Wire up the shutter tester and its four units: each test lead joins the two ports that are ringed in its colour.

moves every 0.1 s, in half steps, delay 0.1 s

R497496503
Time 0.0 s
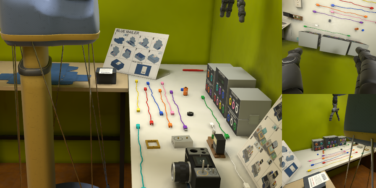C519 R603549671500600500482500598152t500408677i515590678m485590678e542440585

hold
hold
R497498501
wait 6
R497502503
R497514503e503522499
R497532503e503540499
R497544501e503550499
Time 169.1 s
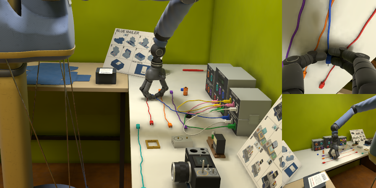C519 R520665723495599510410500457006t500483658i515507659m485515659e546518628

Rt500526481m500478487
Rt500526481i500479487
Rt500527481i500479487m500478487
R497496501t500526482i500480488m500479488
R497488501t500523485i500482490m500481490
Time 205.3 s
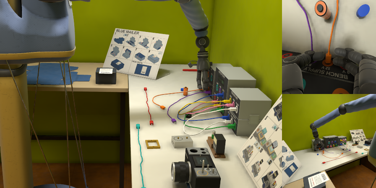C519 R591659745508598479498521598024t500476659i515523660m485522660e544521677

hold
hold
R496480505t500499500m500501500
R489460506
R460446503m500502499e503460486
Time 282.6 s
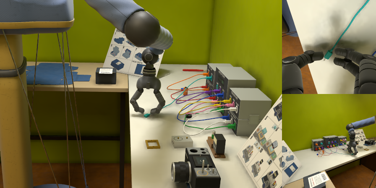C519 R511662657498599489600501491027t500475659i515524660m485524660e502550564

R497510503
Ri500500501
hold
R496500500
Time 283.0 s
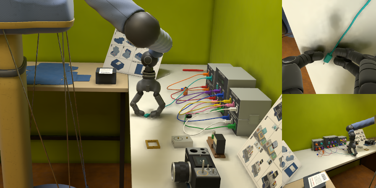C519 R511665657500599489599499490026t500475658i515523659m485524660e502550564

Rt500505500i500497502m500495500
Re505490498
R498498499i500497501m500495500
Rt500503500i500497501m500495500
R496498500t500503500i500496501m500495500
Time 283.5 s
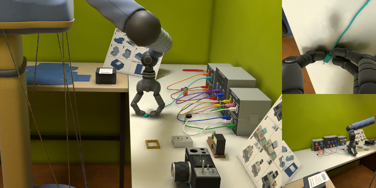C519 R512664657500599489599499490018t500479658i515520659m485519660e503549564

Rt500503500m500495500
Rt500503500i500496501m500495500
Rt500499500i500496501m500499500
Rt500498500i500496501
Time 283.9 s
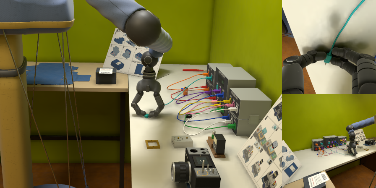C519 R512664657500599489599499490012t500481659i515517659m485515660e503549564

Ri500496500m500501499
Ri500496500
Ri500496501
Ri500496501
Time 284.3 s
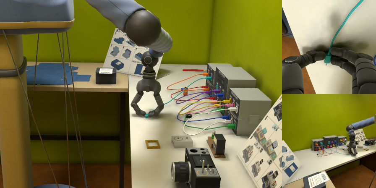C519 R512664657500599489599499490012t500480659i515512659m485515660e503549564

Ri500496501
Ri500495501
hold
Ri500495500
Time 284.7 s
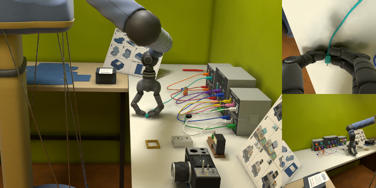C519 R512664657500599489599499490011t500479659i515509660m485516660e503549564

Rt500503499i500499500
Rt500509496i500496497m500495497
Rt500514493i500492495m500490495
Rt500516491i500488493m500488494
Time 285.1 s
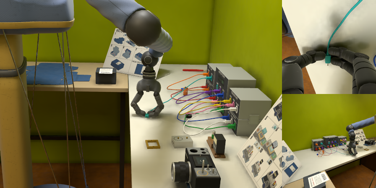C519 R512664657500599489599499490009t500479659i515507660m485516660e503549564

Rm500488494
hold
Rt500515492
Rm500488494
hold
R495496502499498502500e505490498
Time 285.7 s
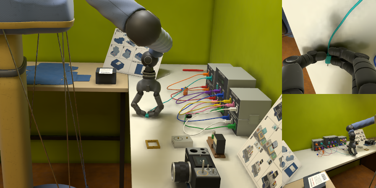C519 R512664657500599489599499490006t500482658i515507659m485515659e503549564

R495488502499492502500e510480496
R501474503500484500500e517468496
R512452503500474500500e530444499
R525436503497464501500t500514492i500489494m500489495e543426505
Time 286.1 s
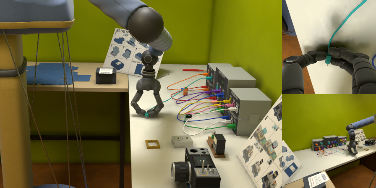C519 R511663657499599489600500494006t500482658i515507660m485515659e505545564

R550432505497456503500t500512494i500490495m500490496e541430510
R576436505494450504500
R587438503491448505500t500514493i500489494m500489495
R589438503492446503500t500515491i500488493m500487494e533448520
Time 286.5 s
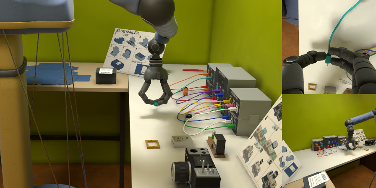C519 R520650657502599488597501524006t500482659i515507660m485515660e514531567

R588438505493446501500t500516491i500487493e537434521
R588438505493448501500e534436522
R588438505491448501500e529440518
R587438505492446499500e523448518
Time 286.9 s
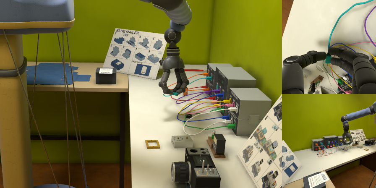C519 R543636658506599484576506564006t500482659i515507660m485515660e522518572

R584442510492446499500e520456519
R580450521494446500500e522462526
R573464542495446502500e534444544
R566476561495448502500e546422568
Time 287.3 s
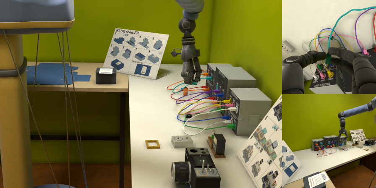C519 R563624660513598483544510589006t500482659i515507660m485515660e527507577

R554492584496450505500e554416597
R542508599497454507500e551430609
R534520602497460507500e542470610
R528530597497466507500e531510599
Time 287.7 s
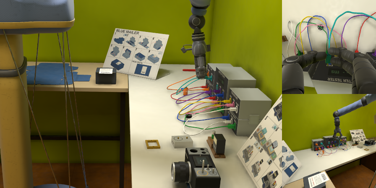C519 R576623677514598484507515599006t500482659i515506660m485515660e539490598

R521540577497476507500e522534584
R519544559498486506500e516536573
R515546543499492504500e509536553
R513542531e505534541
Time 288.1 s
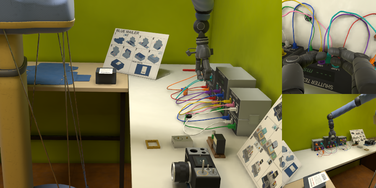C519 R582632694511598484487517598006t500482659i515506660m485515660e544494618

R508536523500500500500
R506528517
R503516510500500500500
hold
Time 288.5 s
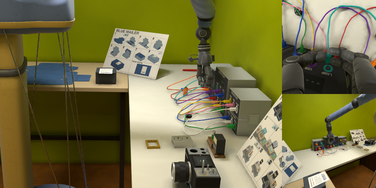C519 R585641700510598484485518597006t500482659i515506660m485515660e545500626

R497496501
hold
R499496502500502500500
R507496505500512500500
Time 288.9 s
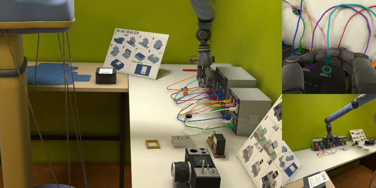C519 R585641700510598484485517597006t500482659i515506660m485515660e545501626

R513496510500522500500
R514498508500518500500
R509500504
R506500500
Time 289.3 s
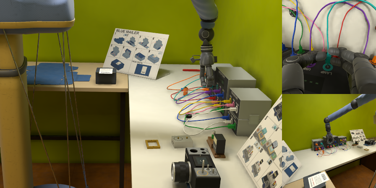C519 R587641701508598483496517598006t500482659i515506660m485515660e545502629

R506500500
R510498502
R512496503
R514496503
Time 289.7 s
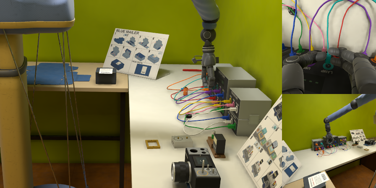C519 R589642701507598483497517598006t500482659i515506660m485514660e545503630

hold
hold
hold
R497496501
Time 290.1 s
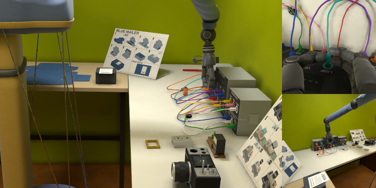C519 R589642701508598483497517598006t500482660i515506660m485514660e545503630

R485494500
R485496500
R490496503500500500500
R497496503
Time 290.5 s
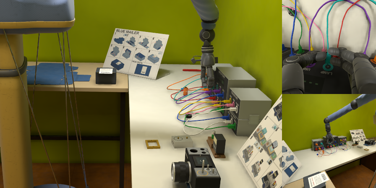C519 R588642701508598483497517598006t500482660i515506660m485514660e545503629

R501496503e502500512
R504498501
R506500500
R511500500
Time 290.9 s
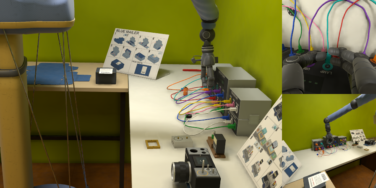C519 R589642701508598483497517598006t500482660i515506660m485514660e546502630

R513498501
R508496501t500517490i500487493m500486493
hold
hold
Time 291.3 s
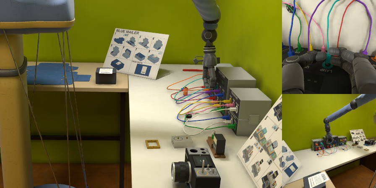C519 R591643701508598483497517598006t500482660i515506660m485514661e546503631

R507496499t500520487i500484491m500484491
R515494500t500528480i500478485m500477486
R521494502t500529478i500477484m500476484
R523494501m500476485
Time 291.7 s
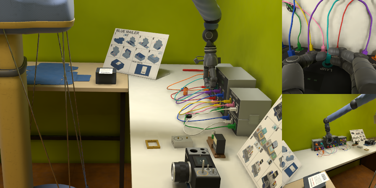C519 R592642701508598483497517598005t500482660i515506660m485514661e546503631

R517496500t500529478
R517496500
hold
hold
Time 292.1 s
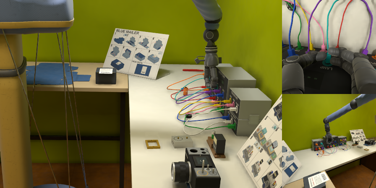C519 R593642701507598483496517598005t500482660i515506660m485514661e546504632

R506496500
R497496501
R496496500
hold
hold
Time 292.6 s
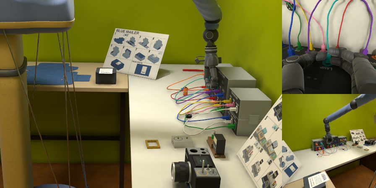C519 R593642701508598483496517598005t500482660i515506660m485514661e546503631

Rt500527480i500480486m500478486
Rt500515490i500494494m500490493
Rt500499498i500510499m500503498
Rt500493500i500516500m500508499
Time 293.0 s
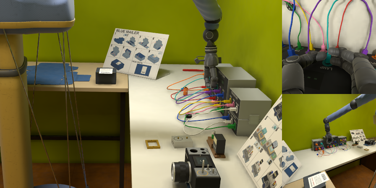C519 R593642701508598483497517598005t500482660i515506660m485514661e546503631

R497496501t500492501i500517501m500508500
Rt500493499i500510501m500507500
Rt500498499i500503500m500504500
Rt500501499m500501500
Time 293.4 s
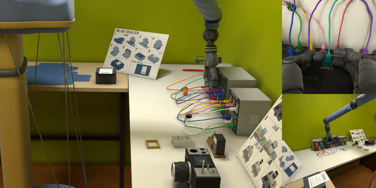C519 R593642701508598483497517598023t500476660i515522660m485522660e546503631

Rm500499500
hold
hold
R496480505t500491500i500509500m500509500
R487464506t500486505i500517509m500520509
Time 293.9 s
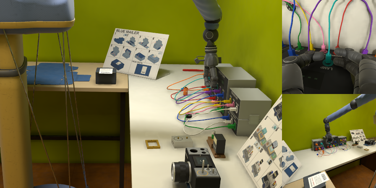C519 R592642701508598483497517598025t500476658i515523660m485523660e546503631

R460452503t500485508i500516509m500517509e502472486
R428448497501500498500m500509507e498468462
R410438488504500489500e492466434
R404432476506500479500e486466417
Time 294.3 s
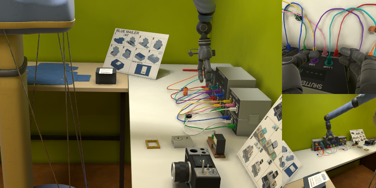C519 R582632701510598484497516599058t500460666i515540669m485541669e546497626

R416422468511498468500e480458406
R431416463515496457500e476456400
R441414465516494455500t500499501
R448418468513494456500
